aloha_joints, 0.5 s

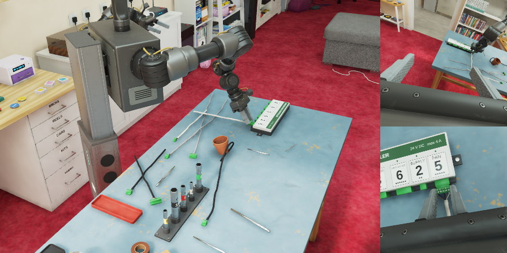R joints 98 -2 -137 92 -69 -9 61, 556 -192 40, 28 -44 -85, -84 -54 0, 25. L joints -21 67 52 112 -62 33 -111, 435 466 327, 62 -73 -29, -75 -66 6, 110. Torso joints 738. Base. Camera -430 -1436 966, 40 75 -52, 88 -48 -2
[-0.372, 1.174, 0.906, 1.950, -1.081, 0.580, -1.931, 1.00, 1.709, -0.037, -2.399, 1.601, -1.211, -0.153, 1.072, 0.23, 0.738, 0.000, 0.000, 0.000]

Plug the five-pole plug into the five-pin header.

[-0.372, 1.173, 0.907, 1.951, -1.081, 0.580, -1.930, 1.00, 1.707, -0.053, -2.401, 1.594, -1.229, -0.156, 1.083, 0.36, 0.738, 0.000, 0.000, -0.001]
